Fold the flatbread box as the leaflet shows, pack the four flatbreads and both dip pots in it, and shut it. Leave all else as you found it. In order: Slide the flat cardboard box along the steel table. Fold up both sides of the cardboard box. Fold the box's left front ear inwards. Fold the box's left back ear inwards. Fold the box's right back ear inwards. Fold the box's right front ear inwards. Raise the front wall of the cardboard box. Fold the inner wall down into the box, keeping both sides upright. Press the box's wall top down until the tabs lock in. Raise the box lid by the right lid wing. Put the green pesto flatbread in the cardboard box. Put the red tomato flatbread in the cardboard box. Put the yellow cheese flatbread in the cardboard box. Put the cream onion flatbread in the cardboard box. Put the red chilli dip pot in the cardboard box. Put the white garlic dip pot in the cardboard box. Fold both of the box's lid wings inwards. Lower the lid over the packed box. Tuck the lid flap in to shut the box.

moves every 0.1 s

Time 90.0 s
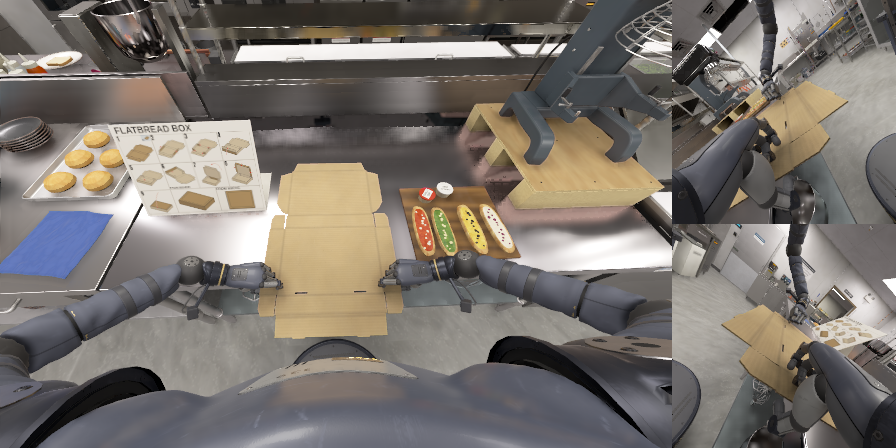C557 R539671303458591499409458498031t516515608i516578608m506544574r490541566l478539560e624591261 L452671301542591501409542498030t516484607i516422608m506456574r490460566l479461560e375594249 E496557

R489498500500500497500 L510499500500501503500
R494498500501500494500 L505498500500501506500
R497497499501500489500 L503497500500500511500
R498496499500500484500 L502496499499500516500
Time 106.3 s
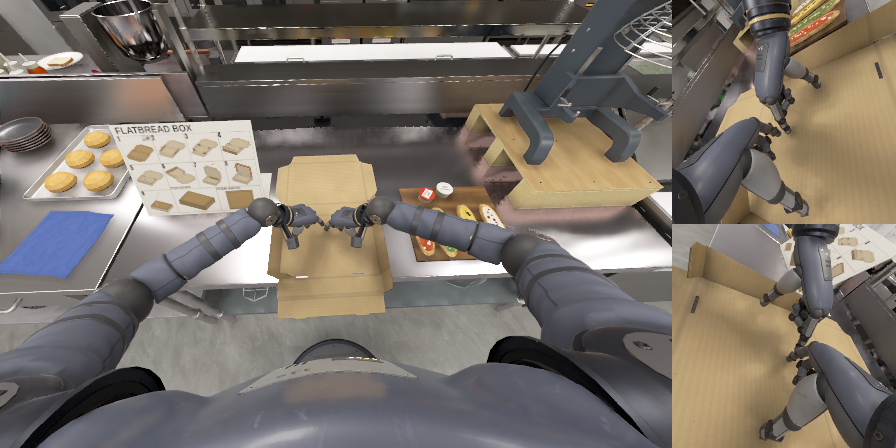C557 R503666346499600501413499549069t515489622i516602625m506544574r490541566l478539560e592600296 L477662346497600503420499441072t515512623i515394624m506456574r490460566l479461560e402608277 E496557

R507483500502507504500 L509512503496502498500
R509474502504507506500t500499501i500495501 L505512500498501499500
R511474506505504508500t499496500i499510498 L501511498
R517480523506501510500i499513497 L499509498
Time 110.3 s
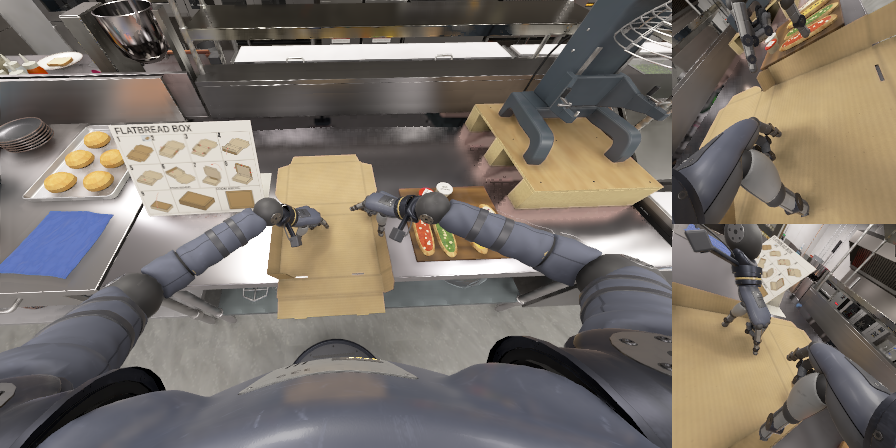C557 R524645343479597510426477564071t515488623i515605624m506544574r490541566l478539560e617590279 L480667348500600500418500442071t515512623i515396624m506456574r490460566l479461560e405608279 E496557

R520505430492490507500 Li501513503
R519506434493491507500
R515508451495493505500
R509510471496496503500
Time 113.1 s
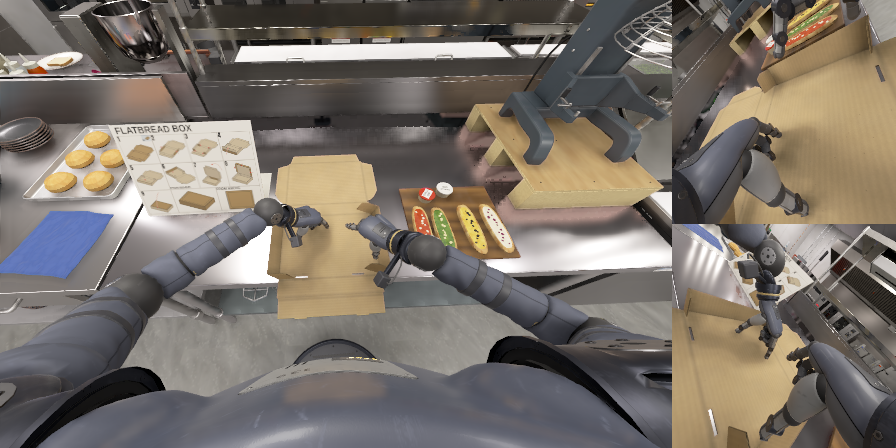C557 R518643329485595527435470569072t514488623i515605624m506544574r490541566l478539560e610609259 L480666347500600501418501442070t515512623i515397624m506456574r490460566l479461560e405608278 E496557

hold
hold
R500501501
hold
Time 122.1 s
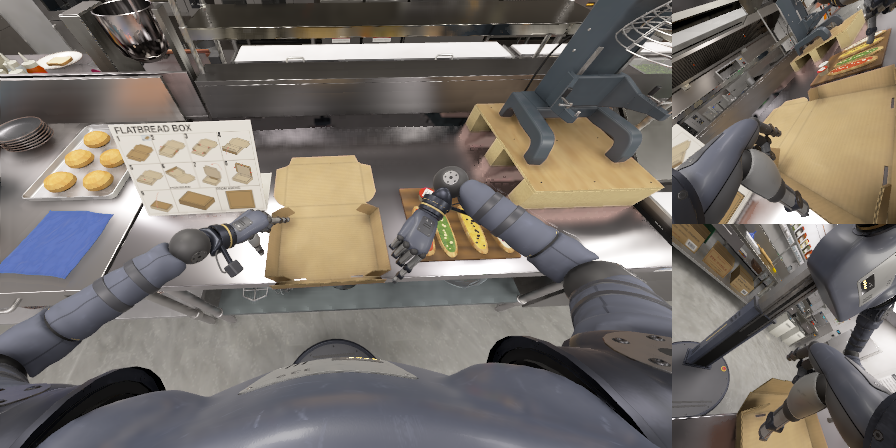C557 R540634308462591484465469412072t516488623i515606624m506544574r490540566l479539559e612596279 L454642331526594523442534426072t515512623i516394624m506456574r490460566l479461560e375595244 E496557

R502501501500498500500 L493498497501499498500
L498500500
R500500500500500500500
hold
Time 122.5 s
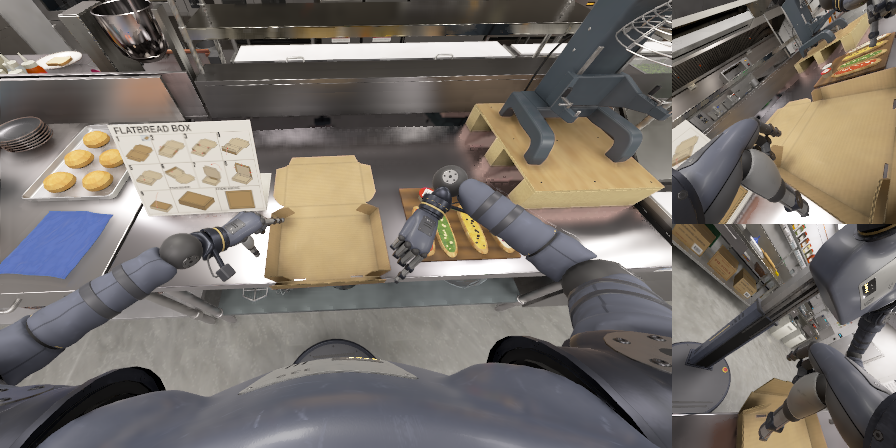C557 R541634308462591483466469411072t516488623i515606624m506544574r490540566l479539559e612596279 L452641330527593524444536426072t515512623i516394624m506456574r490460566l479461560e373593242 E496557

hold
hold
R500500499 L500500498
hold
hold
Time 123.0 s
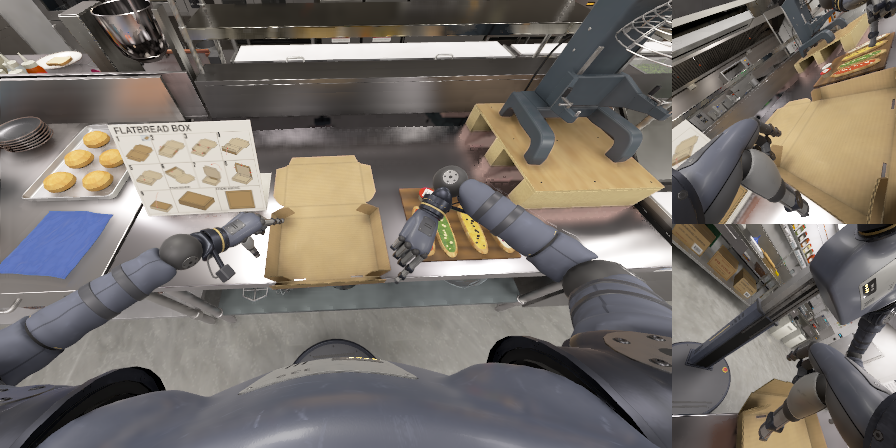C557 R541634308462591483466469411072t516488623i515606624m506544574r490540566l479539559e612596279 L452641330527593524444536426072t515512623i516394624m506456574r490460566l479461560e373593242 E496557

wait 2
Li501500500m500500508r500501503
Li503500500m499491529r500502518l501503509
Li505500500m498464546r497481546l500495534
Lm498441540r496448552l496465547
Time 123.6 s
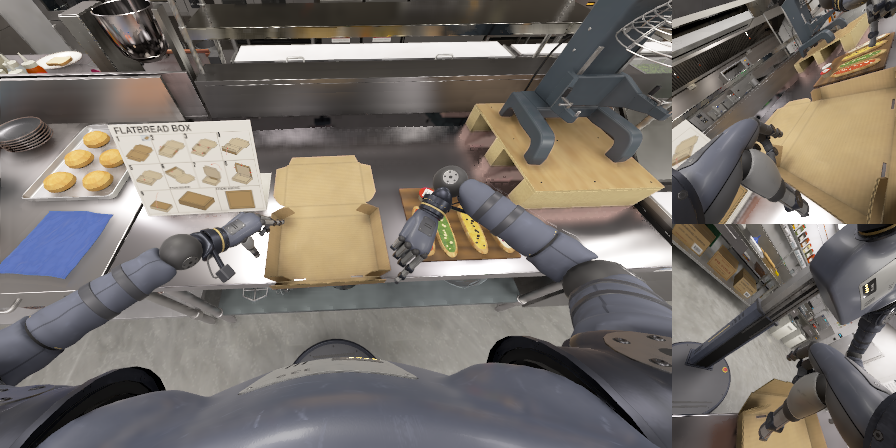C557 R541634308462591483466469411072t516488623i515606624m506544574r490540566l479539559e612596279 L452641330527593524444536426075t515512623i519398625m505447605r490461589l480465573e373593242 E496557

Lm499455521r496434533l490437532
Lm500474503r500452509l492444509
Lm500489499r501481498l498470495
Lr501493499l501490496
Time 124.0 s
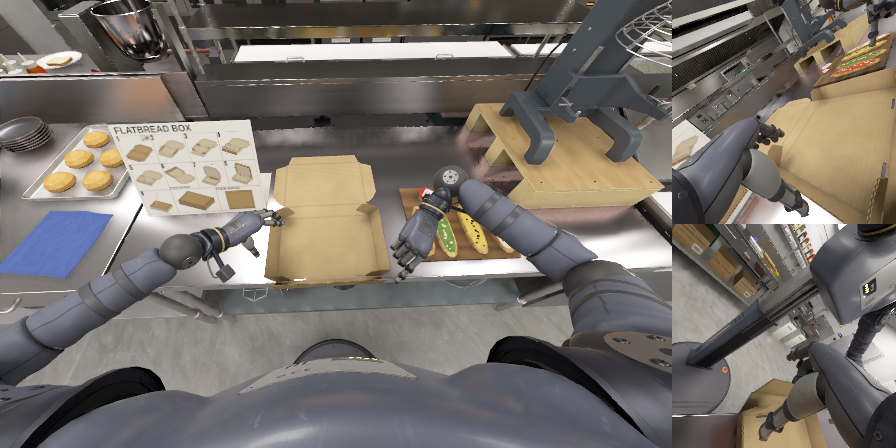C557 R541634308462591483466469411072t516488623i515606624m506544574r490540566l479539559e612596279 L452641330527593524444536426096t515512623i520399626m504400626r487397623l471403606e373593242 E496557

hold
Ri501500500m500500508r500500503 Ll500498499
Ri503500500m499509529r500498517l501496509 Lm500499500l500498499
Ri505500500m498537546r498518545l499505533 Ll500498499
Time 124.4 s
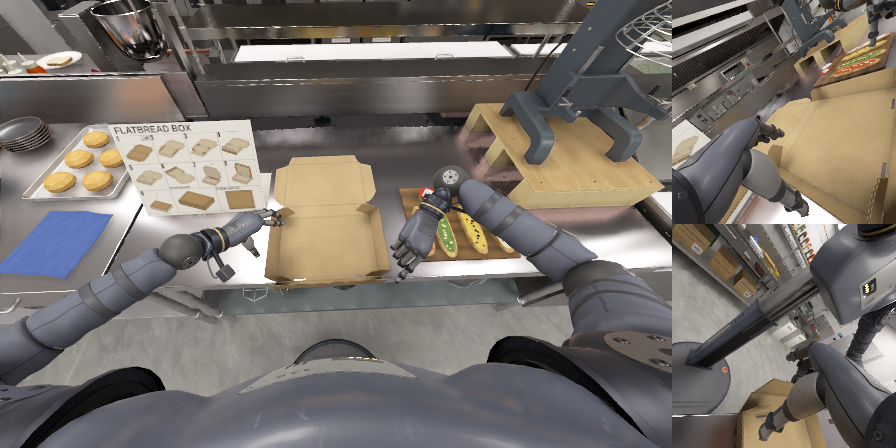C557 R541634308462591483466469411071t516488623i517604624m506544586r490538572l480538562e612596279 L452641330527593524444536426096t515512623i520399626m504394625r487393622l472397603e373593242 E496557

Rm498559539r496553551l495534547
Rm499552520r497566534l491564532
Ri501504499m500526503r500548510l492555511
Rm500510499r501521499l497533494
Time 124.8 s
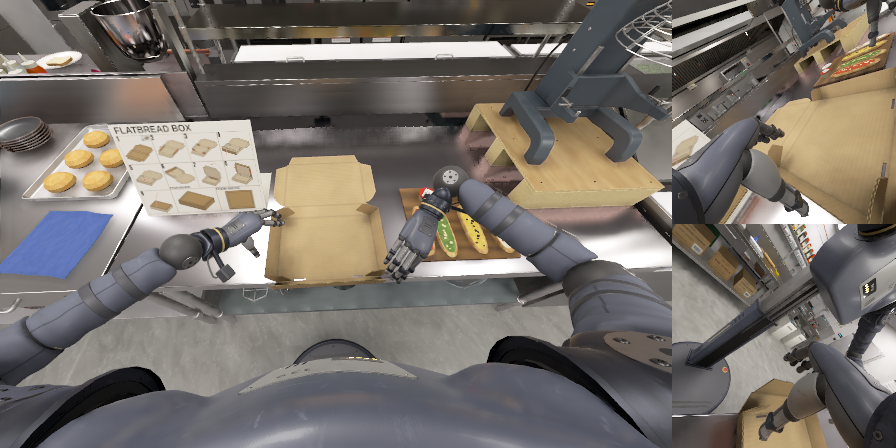C557 R541634308462591483466469411096t516488623i520602625m504603626r487600623l472593608e612596279 L452641330527593524444536426096t515512623i520399626m504394625r487393622l472396602e373593242 E496557

Rr501507498l501511495
Rm500503500r500503499l501506497
hold
hold
hold
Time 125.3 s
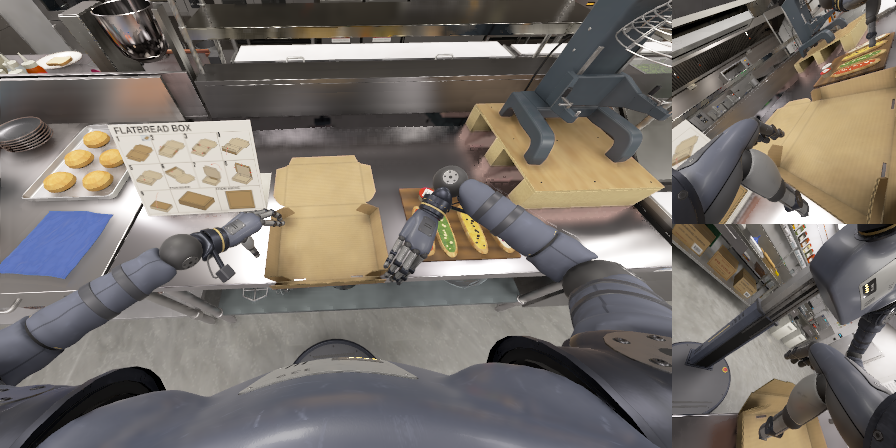C557 R541634308462591483466469411096t516488623i521605624m504607625r488607622l472604602e612596279 L452641330527593524444536426096t515512623i520399626m504394625r487393622l472396602e373593242 E496557

R501504498498493500500 L499504495500499500500t500498501i501499500m500502500r500502500l500501501
R503509497497487501500e490501512 L497508489t500490502i501507500m500510500r500510500l500507504
R504514497497484501500e490498516 L496510486t500488501i500509500m500512500r500512500l500508504
R504518497497485501500e490497516 L496513487t500487501i500509499m500512500r500510499l500508504
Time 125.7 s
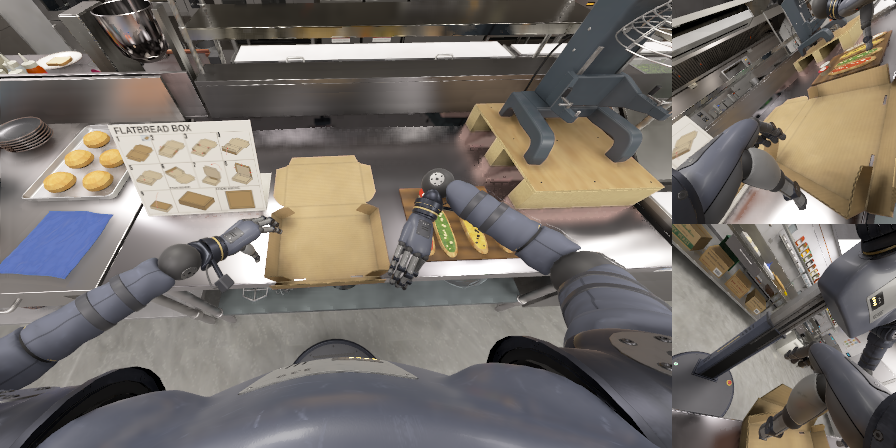C557 R542639306465590472484465408096t516488623i521605624m504607625r488607622l472604602e609596284 L451645325527593524444536425082t515503624i521407626m504404625r487403622l472403606e372592238 E496557

R502524498498491500500e492496513 L497517490i500509499m500512500r500510499l501509503
R501529499e495496509 L497520494i500509500m500511500r500511500l501508503
R501531500500499500500e495501505 L498521497500499500500t500497498i500505500m500505500r500506500l500508502
R500528500 L499519498t500499499i500501500m500501500r500505500
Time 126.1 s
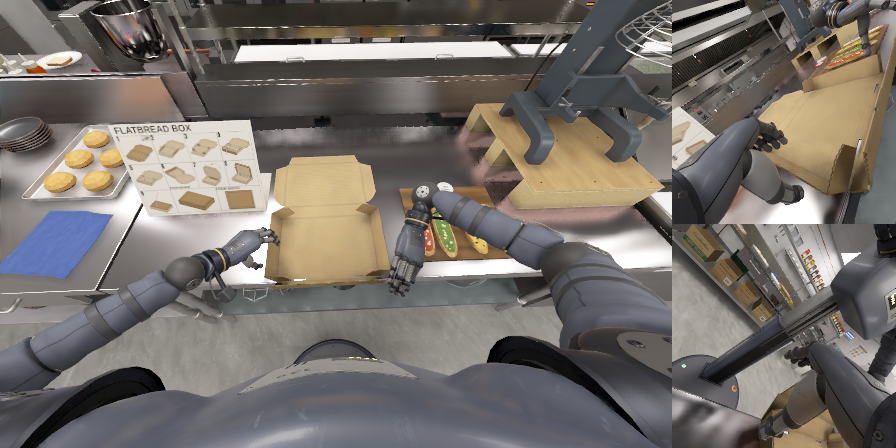C557 R543651306467589469490464407096t516488623i521605624m504607625r488607622l472604602e606596288 L449654323527593525445536425064t515495625i521416625m504415625r487414622l473413610e373594235 E496557

R498517500501500500500 L501511498t500491500i500507499m500503499
R495506499 L503504498t500498500i500501500m500502500
R491499498502500499500 L507500498t500491500i500504500m500503500
R486497498503500499500 L511498498t500499500i500497501m500500501
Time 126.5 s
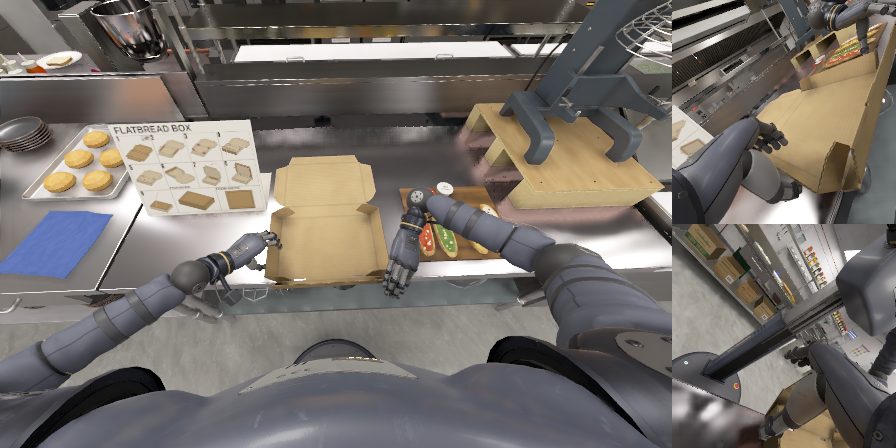C557 R540654305468590471490466407096t516488623i521605624m504607625r488607622l472604602e604598288 L452656322527593525445536425055t515489625i521419625m504417625r487416621l472415610e375597234 E496557

R484497499 L513497498i500498500
R484497499501502500500t499500500 L515497499t500502500m500499500
R484498499501503499500 L515498499
R485499499500504499500 L513499499
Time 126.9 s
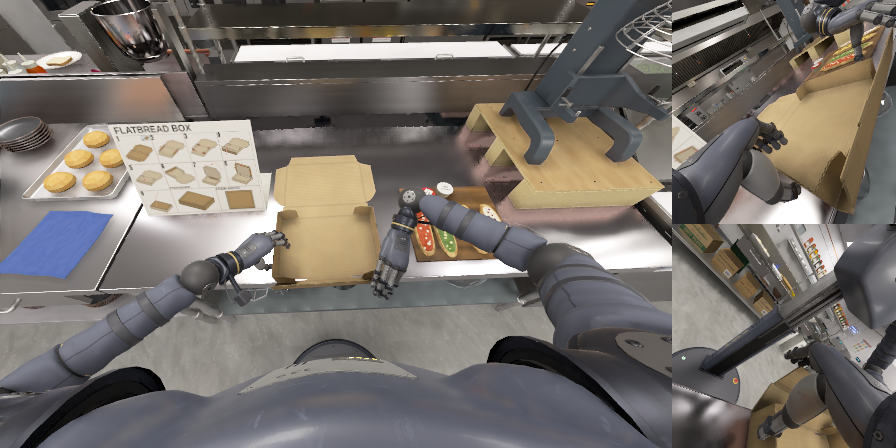C557 R533653305468591473487468406096t517488623i521605624m504607625r488607622l472604602e602599289 L457655322527593525445536425059t513491624i521417625m504417625r487416621l472415610e379602234 E496557

R487499500498508498500t497500500 L509500499
R490499501497512497500t496500500 Lt504499500
R491499502496515496500t494501500 L502500500
R491499503495517496500t493502500 Lt506497500
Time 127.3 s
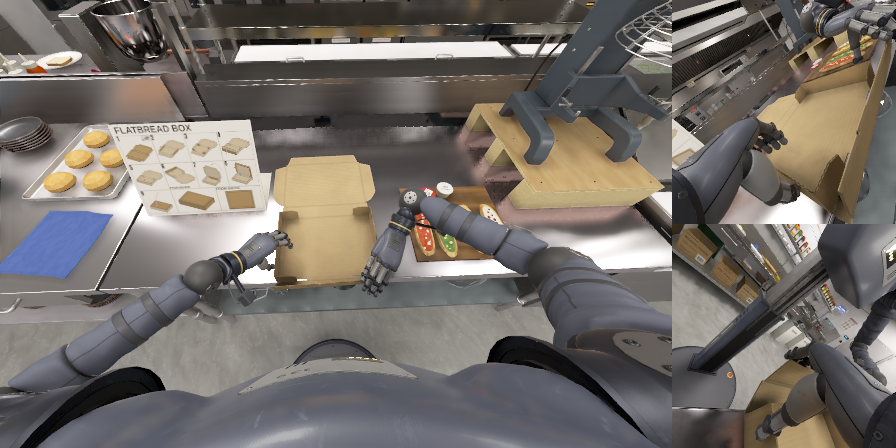C557 R528653306468592476466465413096t519486623i521605624m504607625r488607622l472604602e602600288 L459654322526593525445536425060t511492624i521417625m504417625r487416621l472415610e380604234 E496557

R492499504494517497500t492502500 L501500501t507497500
R492499505494517497500t492503500 L501500501t507496500
R492499506493517497500t492504500 L502500502t508495500
R493499507493517498500 L502500502500501499500t508494501
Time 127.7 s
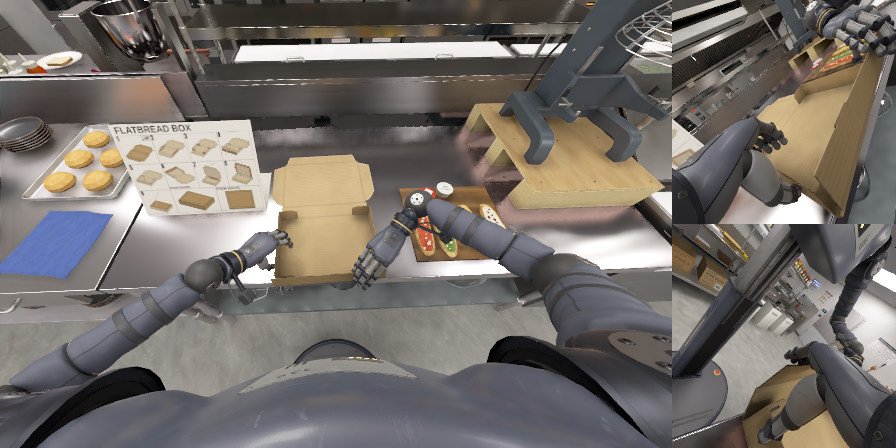C557 R526652308467591476445461427096t516484622i521605624m504607625r488608621l472604602e604601285 L459654322526593525445535425061t513493624i521417625m504417625r487416621l472415610e380604234 E496557

R494499508494517498500t494506501 L503500502t508493501
R494499508494516498500t494506501r499498501 L503500503t508492501
R495499508495516499500t494507501 L503500503t508491500
R495499508495516499500t495508501 L503501504t508491500
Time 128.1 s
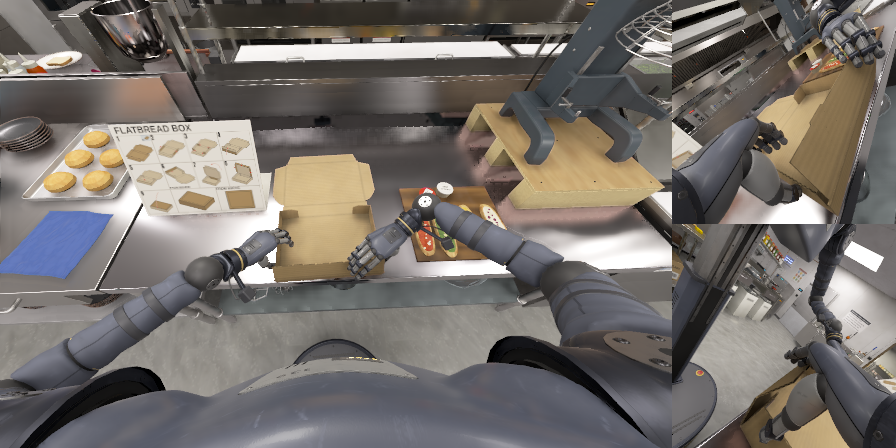C557 R524651312464590477425457449096t514486622i521605624m504607625r488607622l472604602e606601281 L459654323526593524444535425061t514493624i521417625m504417625r487416621l472415610e380603236 E496557

R495500508496516498500t496508501r498499500 L504501503500500499500t508490500
R495501507497515497500t496507501 L504500503t508490500
R495501507498515496500 L504500503t508489500
R494502507499515494500t497505501 L504500503t509489500
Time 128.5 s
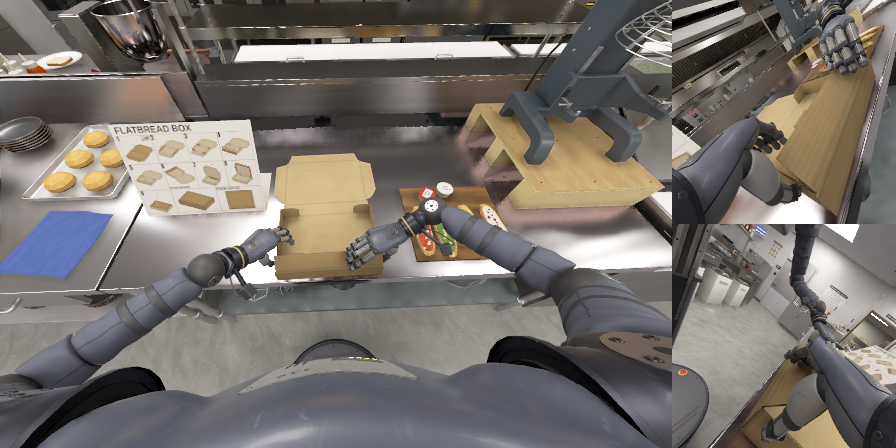C557 R523652315464592482413460470096t512487622i521605624m504607625r489606622l471604603e609601278 L460654325526593524443535426060t513492624i521417625m504417625r487416621l472415610e380603238 E496557

R494503507500515493500l501501499 L504500502t509488500
R494503506500515493500t500506501r497501500 L504500501500500499500t510488500
R495504506499516492500t502506501r496501500
R495504507499516491500t503506502 L504500501t510489500
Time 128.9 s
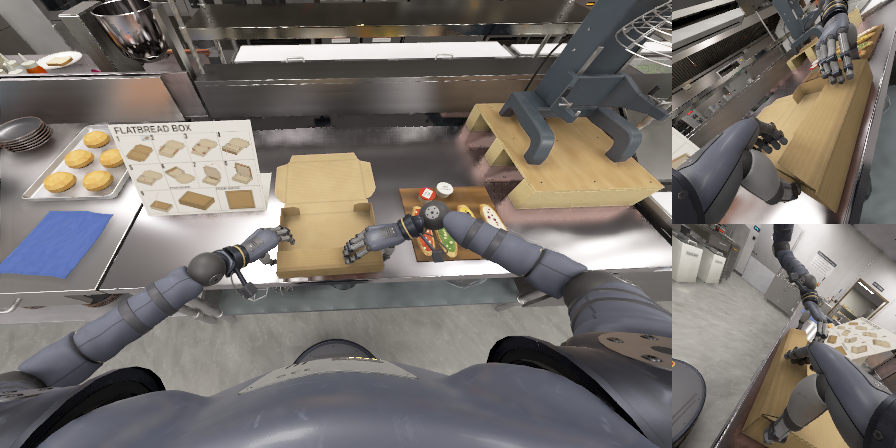C557 R521653319472595489405471491096t509487621i521605624m505607625r489609621l473602604e612599276 L460655326526593524443535426058t513490624i521417625m504417625r487416621l472415610e380604239 E496557

R495505507500517491500t505506502r495497501 Lt511489500
R496505507499517491500t506506502
R498506507499517491500t507508502m497497501r498497501
R498507507498516490500t507507502m497494502r500498501
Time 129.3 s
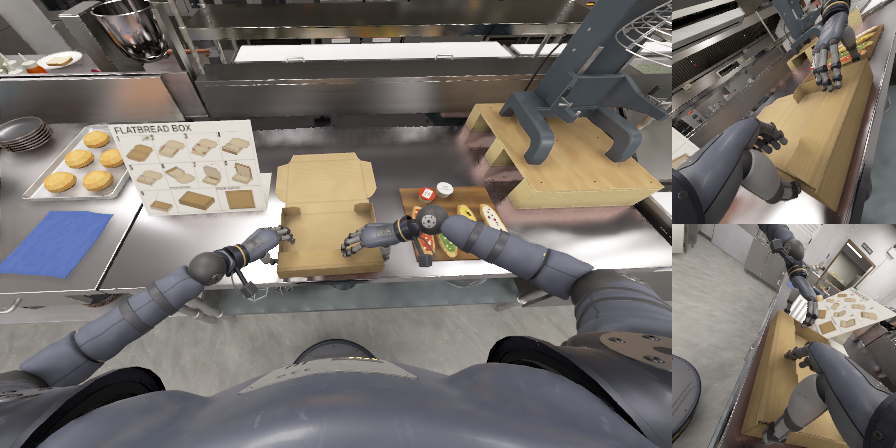C557 R521655322481598494403482513096t511486621i521606624m506612624r485606622l473602604e614597276 L460655326526593524443535426057t514489625i521417625m504417625r487416621l472415610e381604239 E496557

R497506504498511490500t508506502m496492502r502500500l499502499 Lt511490499
R496507502497506489500t508506502m496492502e493499512
R496507500495501489500t508506502m497492502r502501500l499503498
R496508498494497489500t508507502m499497501 Lt512490499
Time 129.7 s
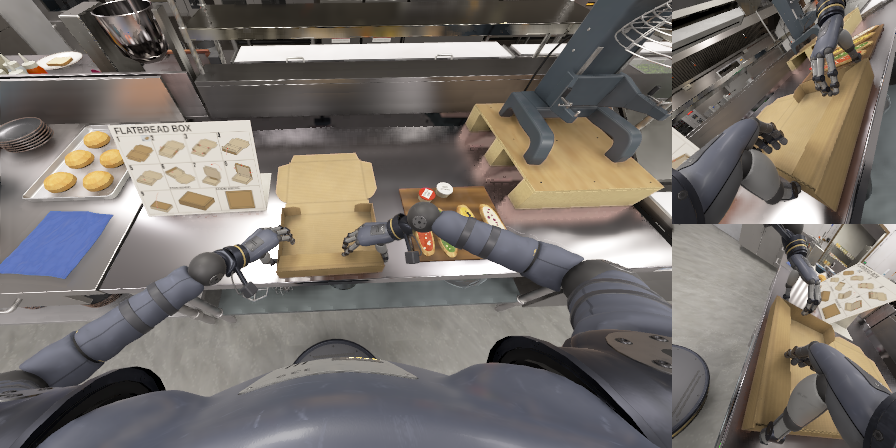C557 R520657323494599490402496519096t514485621i522608624m502603626r487607622l472602603e612596280 L460655326526593524442535426058t514489624i521417625m504417625r487416621l472415610e380604239 E496557

R495508496494494488500m501502500l500502499
R495508495495492489500t507506502m502503499
R495507494496491491500i499497501
R496506493496490492500i500496501
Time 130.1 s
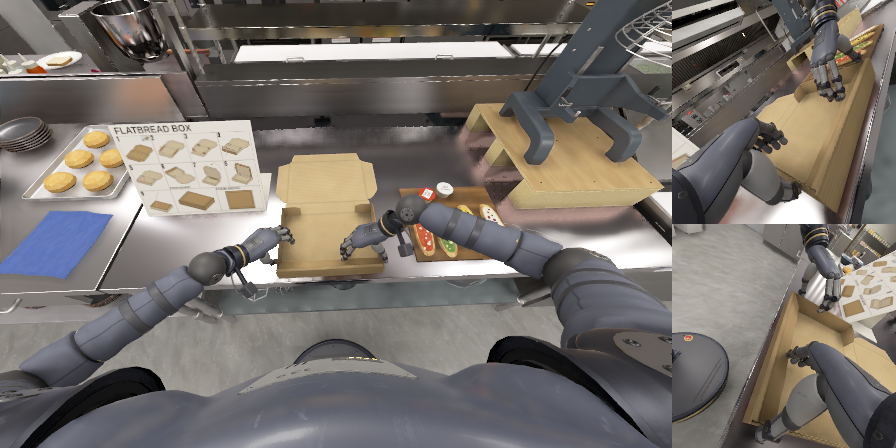C557 R520658321507599485401508507096t520484621i519608623m504606625r487607622l472604602e607597286 L460655326526594524442535426059t514490624i521417625m504417625r487416621l472415610e380604239 E496557

R496506493497491493500t501507502i501495502m500501500 Lt513489500
R497506494498492494500t499508502
R497507495499495491500t497509502
R497508496499497488500t496509502i503493503 Lt512488499
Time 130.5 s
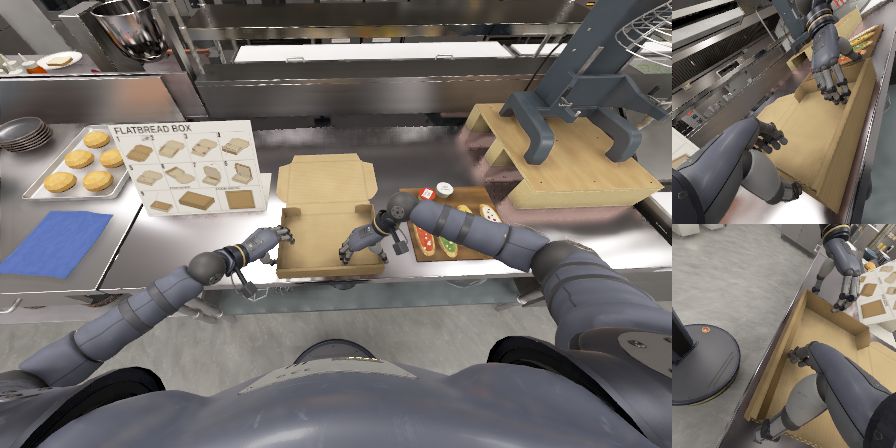C557 R520660320518597484402518499096t521484621i518608623m504606625r487607622l472604602e603597290 L460655326526594524442535426059t515491624i521417625m504417625r487416621l472415610e380604239 E496557

R496508496499498489500t494508502i504493503 L503500499
R496507497500498491500t493508502 L502500499t512487499
Rt493509502i504494502 L496499499
Rt492510502i505495502 L491497499
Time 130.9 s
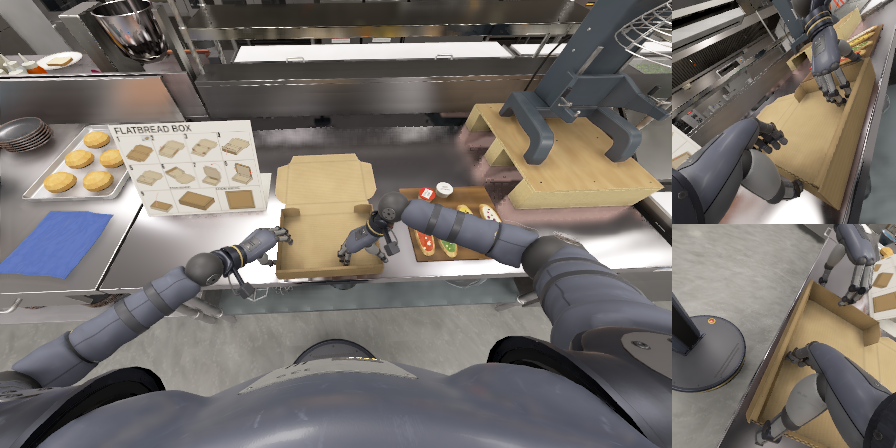C557 R520661320525596485403525498096t518483621i519604625m505607625r487607622l472604602e599598293 L458655325526594524443535426057t519489625i521417625m504417625r487416621l472415610e379602239 E496557

L494491498
Rt492509502i505498501 L500484496t505490499
L504480493t503492499
Ri504498501m498497501 L506478492t502492499
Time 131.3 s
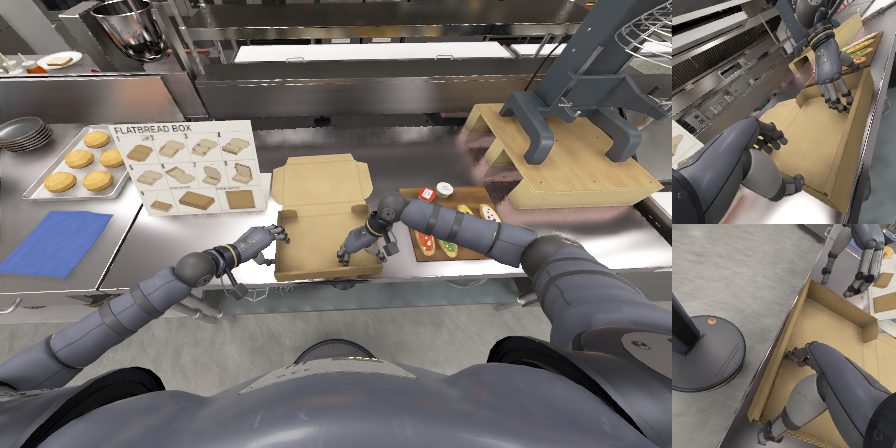C557 R520661320525596485403525498096t515484621i521604625m505609625r487607622l472604602e599598293 L458648323527593524443536426050t524481624i521417625m504417625r487416621l472415610e377599237 E496557

Rt493509501 L504487494t499498500
Rm497496501 Lt493507501
Ri504498501 L499500501t492509501
Rt494507501m497494502 Lt494507500
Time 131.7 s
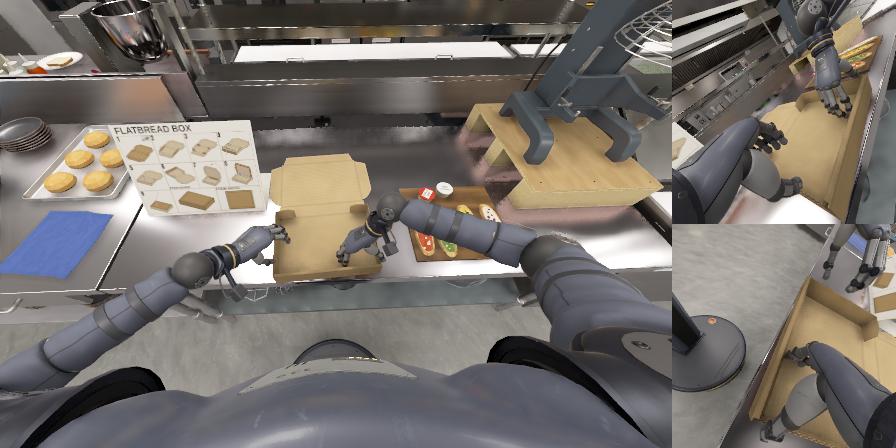C557 R520661320525595485403525498096t514487622i521605624m505609624r487607622l472604602e599598293 L458646322527593524443536426055t517487625i521417625m504417625r487416621l472415610e376599236 E496557

Lt497504500
Rt495507501i503498501m498494502
Rm498494502 L499500502
Rt496507501m498493502
hold
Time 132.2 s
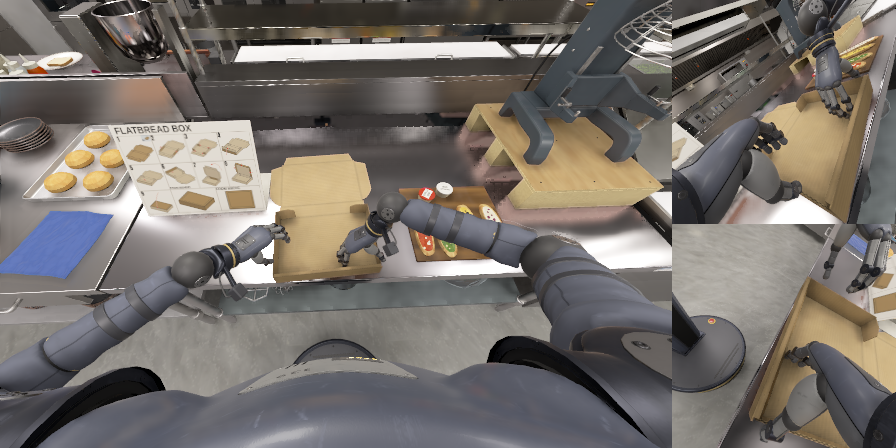C557 R519661320525596485403525498096t514487622i521605624m504608625r487607622l472604602e599598293 L458646322527593524443536426058t515490625i521417625m504417625r487416621l472415610e376599236 E496557

Rm498492502
Rt496506501
hold
Rm498492501
Rt496506501
Ri502499500
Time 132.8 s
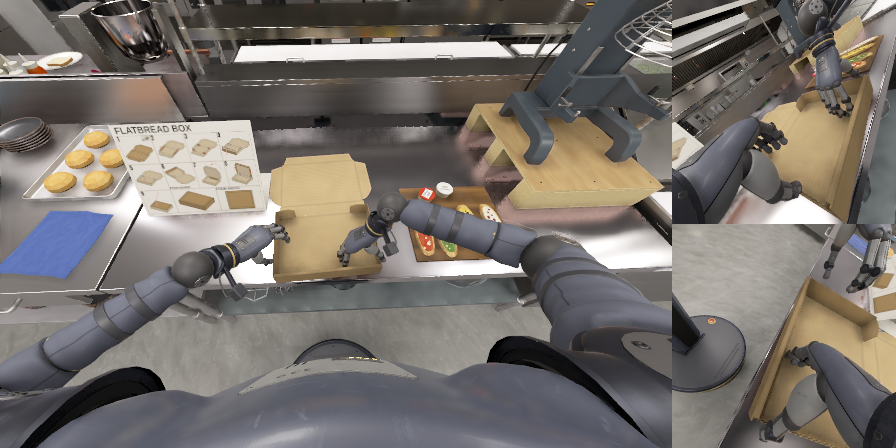C557 R520661320525596485403525498096t515487622i522606624m503603625r487607622l472604602e599598293 L458646322527593524443536426058t515490625i521417625m504417625r487416621l472415610e376599236 E496557

Rt497506501
Rm500497501 Lt500497500i500504500m500503500r500503500l500502500
Rm500498501 L502501498498496501500t500489500i500512500m500512500r500512500l500510500
Rm501499501 L506501495496492502500t500488500i500512500m500512500r500512500l500510500
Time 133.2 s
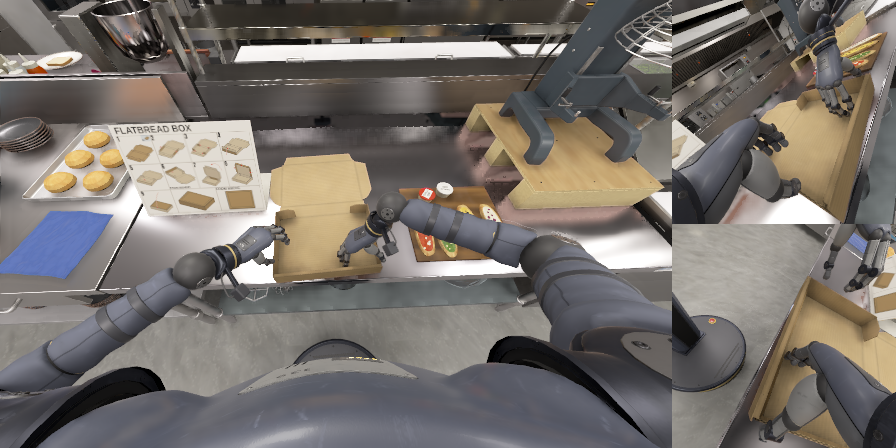C557 R520661320525595485403526498096t515487622i522604625m503603625r487607622l472604602e599598293 L459646321525594523446534423044t515484625i521424625m504424625r487423622l472421610e378601235 E496557

Rt497506501 L509501493494488503500t500489500i500511500m500511500r500511500l500510499
Ri502501500m501500501 L510502492492485505500t500496500i500505500r500505500l500503499
Rt497506501m501501501 L510502491492483505500t500496500i500503500m500503500r500503500l500504500
Ri502501499 L510502492492483505500t500497499i500502500
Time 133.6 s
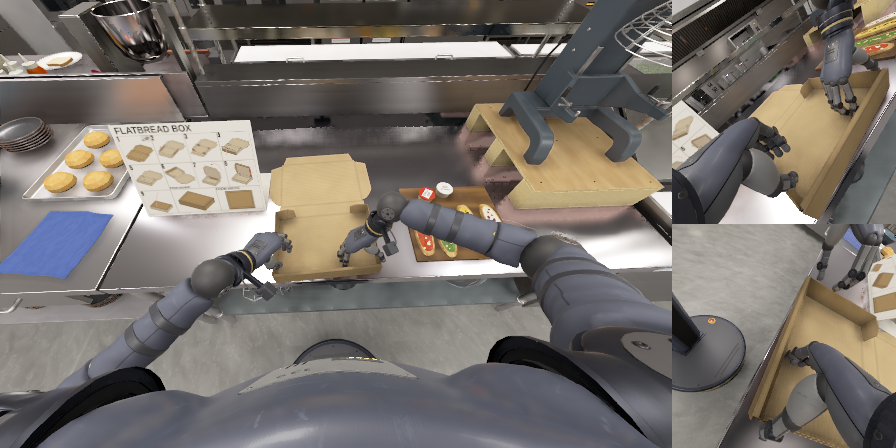C557 R520661320525596485403525498096t516488622i522605624m504604626r487607622l472604602e599598293 L463647317514597517464521409029t515476625i521432625m504432625r487431621l472428609e390614229 E496557

Rm500501501 L510503492492483505500t501489498i500506499m500504499
Rt497505501m500502501 L511503491492484505500t500499500i500499500m500501500
Ri501501499m500502500 L511504491491484505500i500498500
Rm501503500 L510504492491484505500
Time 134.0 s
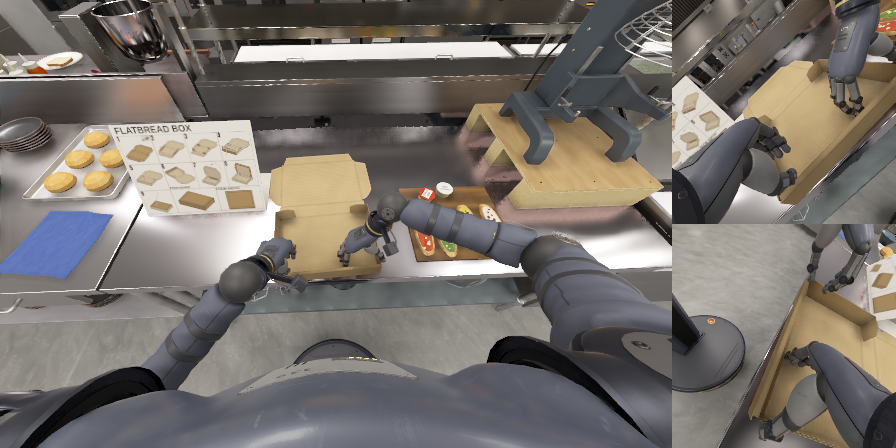C557 R519661320525596485403525499096t516488622i521605625m504604626r487607622l472604602e599598293 L467648313504600507487507401025t515473624i521432625m504433625r487432621l472429609e407624229 E496557

L509505493493486504500m500499500
Ri502502499m501504500 L507507494495490503500
Rm501504499 L503511497497495502500
Rm501505499 L500514499e500500499
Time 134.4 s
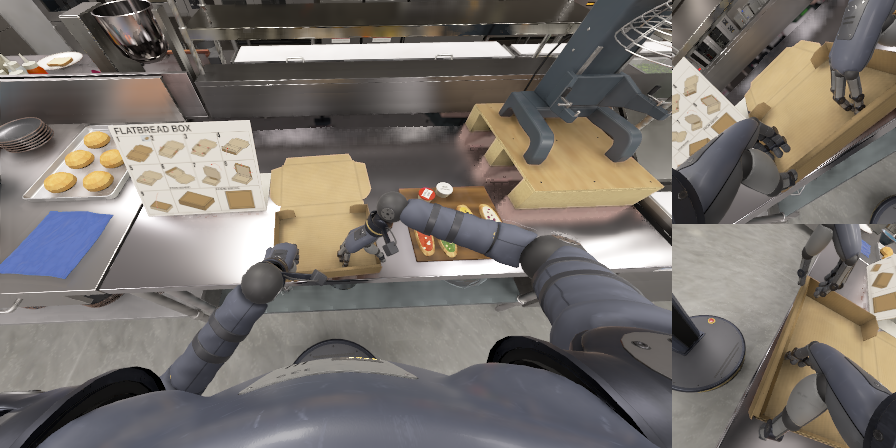C557 R519661320525596485403525499096t516488622i521605624m504604626r487607622l472604602e599598293 L470652310500600501500501400026t515474625i521432625m504432625r487432621l472429609e418629229 E496557

Ri502502499 L499518500499500500500
L499521500
Ri502502499m500505500 L499521501
Ri502503499m500506500 L500520501
